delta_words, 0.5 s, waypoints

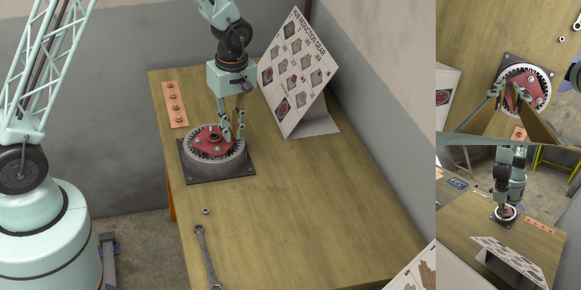R 27 1043 1275, 0 100 0, -90 0 -43, 16. Camera 1938, -1 65 76, 100 1 0

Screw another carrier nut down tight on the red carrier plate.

R left 2 near 1 cw 18 close 7
